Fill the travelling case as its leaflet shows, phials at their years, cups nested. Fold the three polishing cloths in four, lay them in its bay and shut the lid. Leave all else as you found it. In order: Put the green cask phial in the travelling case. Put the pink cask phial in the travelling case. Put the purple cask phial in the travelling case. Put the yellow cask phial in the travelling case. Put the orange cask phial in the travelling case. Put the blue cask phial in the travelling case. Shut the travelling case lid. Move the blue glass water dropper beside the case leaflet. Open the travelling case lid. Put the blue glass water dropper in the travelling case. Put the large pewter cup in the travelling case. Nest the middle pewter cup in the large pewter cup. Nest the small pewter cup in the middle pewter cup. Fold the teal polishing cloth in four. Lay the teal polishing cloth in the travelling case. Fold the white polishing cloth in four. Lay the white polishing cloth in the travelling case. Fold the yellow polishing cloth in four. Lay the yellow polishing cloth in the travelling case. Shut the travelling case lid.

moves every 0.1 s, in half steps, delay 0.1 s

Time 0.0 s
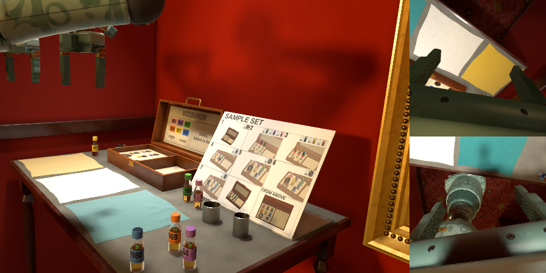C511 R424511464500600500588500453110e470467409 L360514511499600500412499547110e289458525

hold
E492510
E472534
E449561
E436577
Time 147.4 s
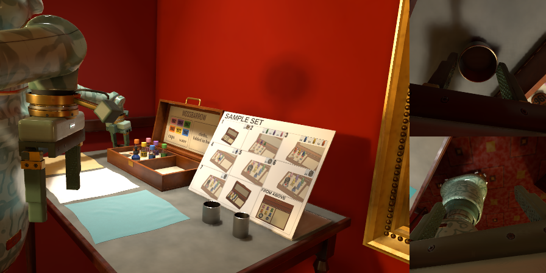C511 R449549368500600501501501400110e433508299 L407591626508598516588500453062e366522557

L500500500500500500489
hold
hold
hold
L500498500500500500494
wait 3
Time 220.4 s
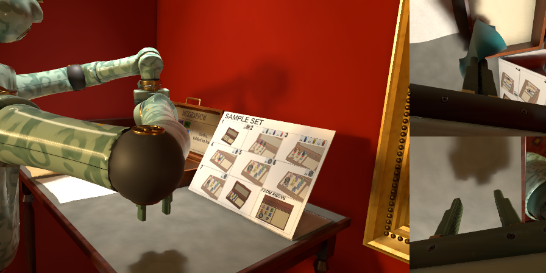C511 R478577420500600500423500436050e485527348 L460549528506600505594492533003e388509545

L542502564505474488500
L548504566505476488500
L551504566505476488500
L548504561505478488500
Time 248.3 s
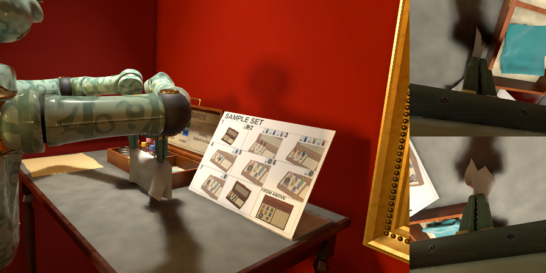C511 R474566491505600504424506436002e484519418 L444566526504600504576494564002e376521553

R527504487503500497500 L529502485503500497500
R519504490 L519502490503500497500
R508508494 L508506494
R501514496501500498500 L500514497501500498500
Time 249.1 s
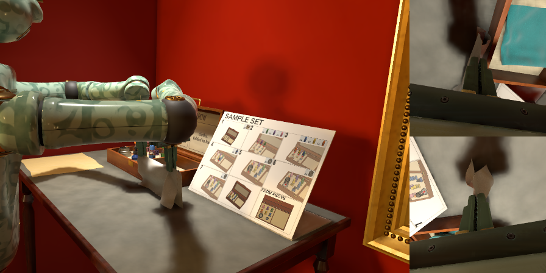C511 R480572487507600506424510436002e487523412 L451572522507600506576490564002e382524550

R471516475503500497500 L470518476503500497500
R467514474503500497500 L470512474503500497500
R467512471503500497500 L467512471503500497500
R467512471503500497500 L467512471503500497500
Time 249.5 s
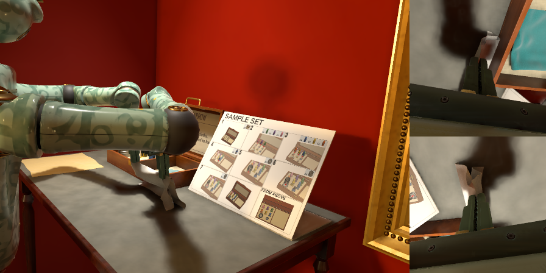C511 R474576482510599509424514436002e489528407 L444576517510599509576487564002e378528552

R468514472 L467514474
R468514472501500498500 L467514474501500498500
R468514472501500498500 L468516472503500497500
R467516471501500498500 L468516472
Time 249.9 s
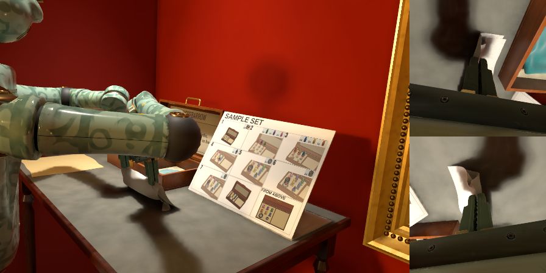C511 R467579476512599511425516436002e489530403 L437580511512599510575484564002e375530553

R467518474501500498500 L468518472
R469520475 L470520474
R471522475 L470522476
R471524475 L470524476
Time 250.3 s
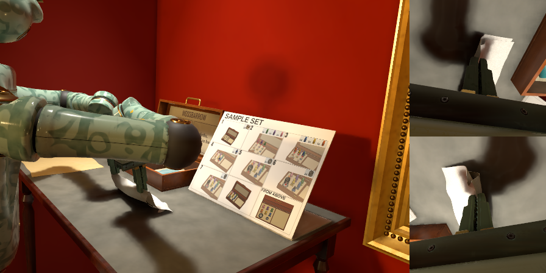C511 R460584470513598512425518437002e490533401 L431584505513599511575483564002e374534553

R471526475 L471526475
R473526476 L473526476
R474526478 L474528478
R477524480 L477526480
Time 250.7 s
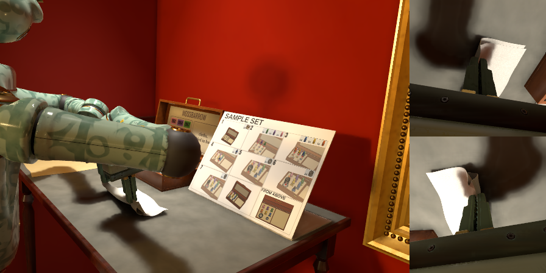C511 R454589465513598511425517437002e489537400 L425589501513599511575483564002e374538552

R479522484 L480524483
R483520485e500502500 L483520485
R486516488 L488514489
R491510492 L491508492
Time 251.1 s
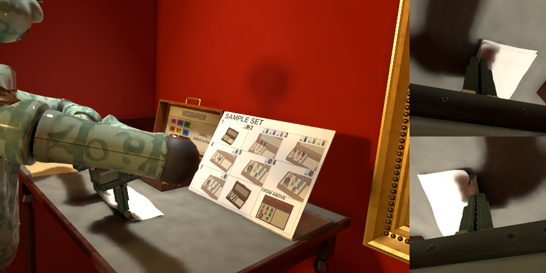C511 R451594462513598511425518436002e489539400 L421594497513599511575483564002e374541552

L495504496
hold
hold
R497500497499500502518 L497504497500500500518
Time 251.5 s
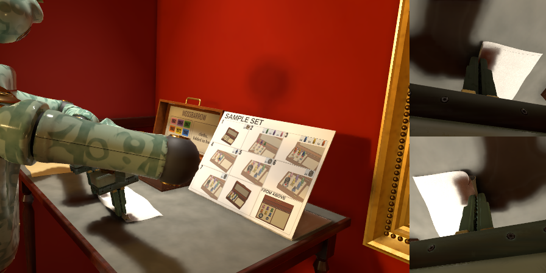C511 R450595461513598511425517436002e489539400 L420595496513599511575483564002e374541551

R492502493497500503522 L492506493499500502522
R488502489496500505500 L486504488496500505500
R483502485495500506500 L482502487493500508500
R479500482492500509500 L479500484492500509500
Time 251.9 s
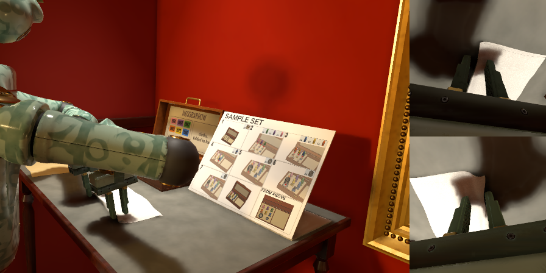C511 R448596460511599509424514436024e489540399 L418596495511599509576486564024e373543551

R476498479491500511500 L476498479492500509500
R476498479491500511500 L474498478491500511500
R477496480492500509503 L476496479491502511506
R485490487495500506500 L486484488495504506500
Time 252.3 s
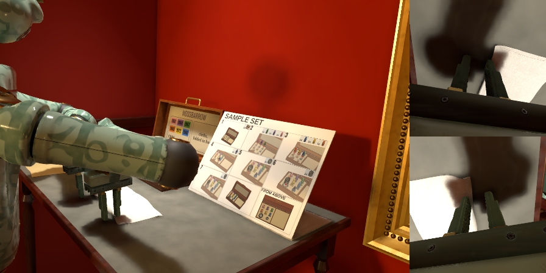C511 R444596456504600504424505436024e489541399 L414596491504600503576495565024e373544551

R494484495497500503506 L495468496497508503510
R500476497 L500454497497512503500
R503468497499500502507 L503448497497516503500
R505464494 L510458498500524503500
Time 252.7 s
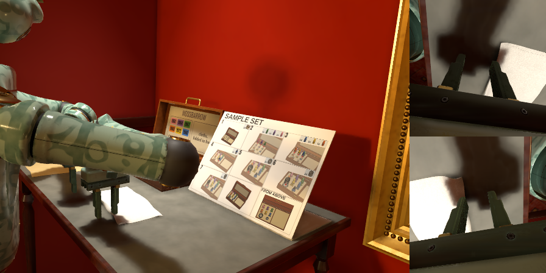C511 R442592454501600501424501435040e489538399 L412589490501600500581500559040e375539551

R511464491499500502500 L517472499502530501500
R517472483 L521482497500532500500
R524478479 L521486497500532500503
R530482475 L521486497500532500500
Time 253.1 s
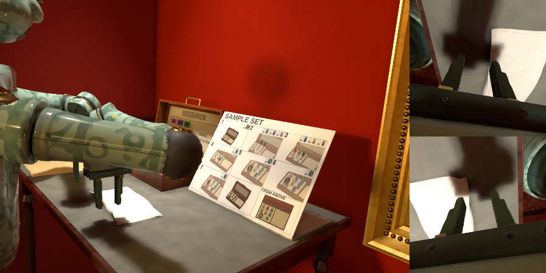C511 R445585452500600500424500436040e491534394 L416583489500600500592500540040e379534551

R531486471498500499503 L521486497501532498500
R532488472 L520486499501532498500
R534488471 L520486499500532500500
R534488471 L521486497500532500500
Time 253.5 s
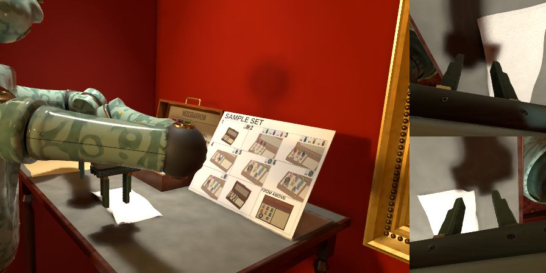C511 R452582446500600500424500436043e492531385 L420580489500600500599500517043e382530550

R534488471 L521484497498532499503
R532488472 L521486497500532500500
R532488472500500500503 L520486499500532500500
R532488472 L518486497500530500500
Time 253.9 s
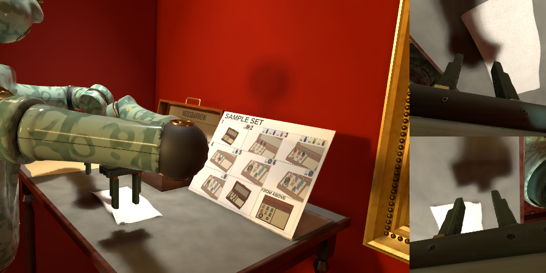C511 R459579440500600500424500435044e492528374 L425577489499600500600501492046e385526548

R531488474 L518486497501528498500
R524490479 L515490498501524498500
R520492480 L514492499500520500500
R515494486 L510492501500516500500
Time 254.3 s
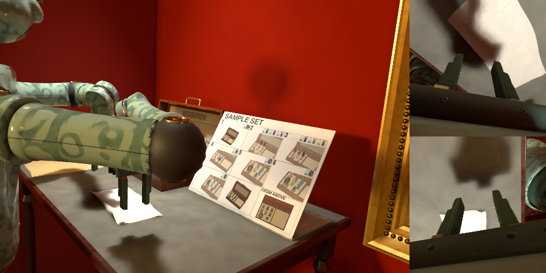C511 R465577434500600500424500435046e491526366 L429575488500600500596500473046e387523547

R511496491 L506494500498510499500
R505496494 L501496498498504499500
L501498498500502500500
hold
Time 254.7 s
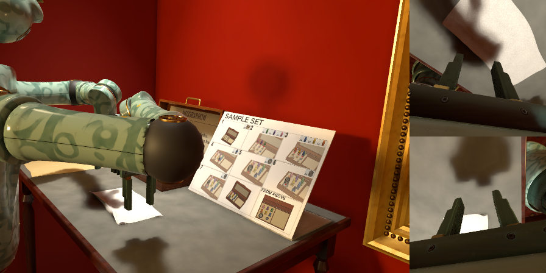C511 R467577432500600500424500436046e491525364 L430574488500600500594500466046e387522547

R500500500
hold
hold
L503504500500504500500
L507508498500510500500
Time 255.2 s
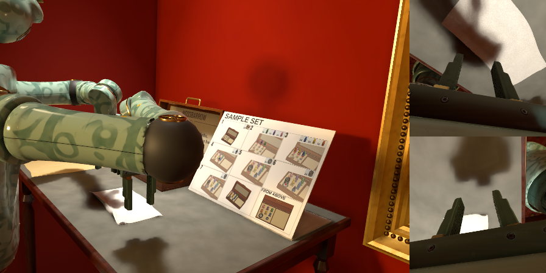C511 R468577432500600500424500436046e491525364 L430574488500600500594500466046e388522546

L513512498500516500500
L517514496500520500500
L520518496500524500500
L522520496501528498500
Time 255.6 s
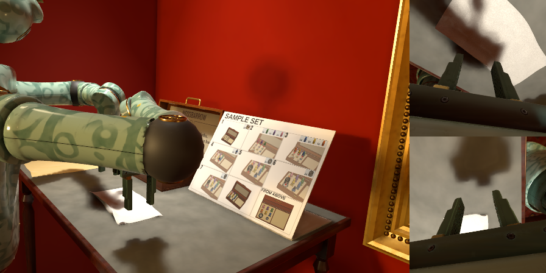C511 R467577432500600500424500436046e491525364 L434577488499600500589501454046e390523545

L524520497501528498500
L525520496498528499500
L525522496498528499500
L524522497501528498500
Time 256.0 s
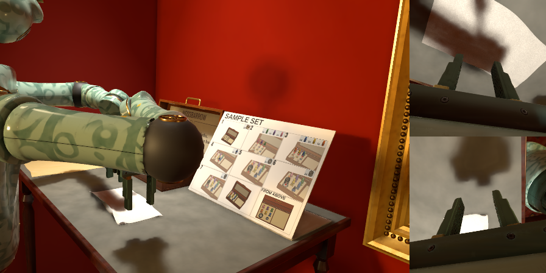C511 R467577432500600500424500436046e491525364 L438581487500600500578500438046e393523543

L524520494501528498500
L524522494500528500500
L520528496500522500500
L513532498500516500500
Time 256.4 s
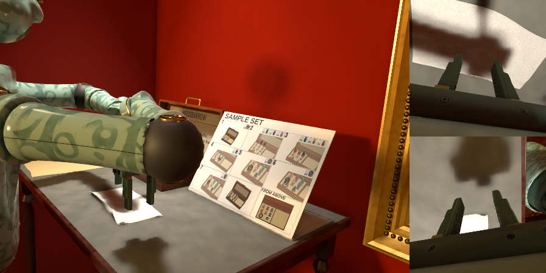C511 R467577432500600500424500436046e491525364 L444587486499600500563500423046e396525540

L506536500
L503536500500502497500
L500528500
L497520500
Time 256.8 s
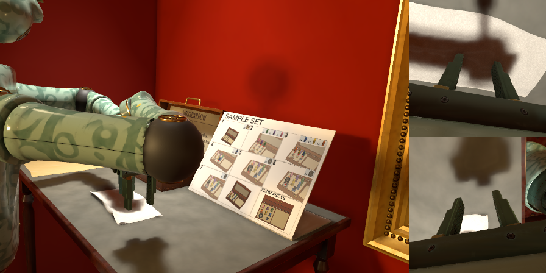C511 R468577432500600500424500435046e491525364 L446594486500600500558500418046e397529539

L498514499500500500500
L500510500
L500508500
L500508500
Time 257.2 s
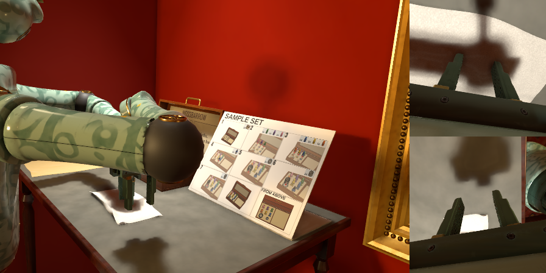C511 R468577432500600500424500436046e491525364 L446598486500600500557500418046e397531538

L498504499
hold
hold
L498504499500500500497
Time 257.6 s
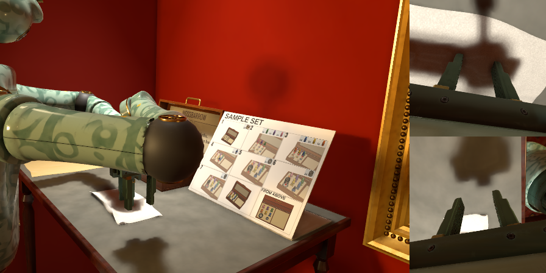C511 R467577432500600500424500436046e491525364 L446598486500600500558500418046e397531538

hold
hold
hold
L497504500500500500497
hold
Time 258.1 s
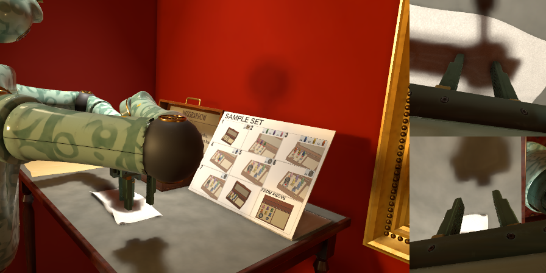C511 R467577432500600500424500436046e491525364 L446598486500600500557500418043e398531538

hold
hold
L500504500500500500494
hold
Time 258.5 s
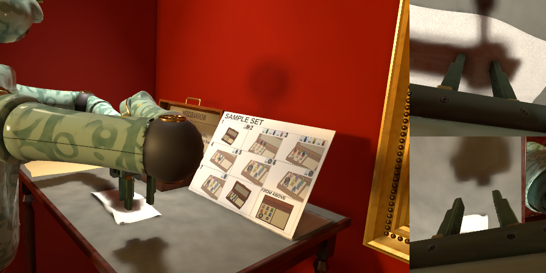C511 R467577432500600500424500436046e491525364 L446598486500600501557500418034e398531538

hold
hold
L498504499498500499495
hold
hold
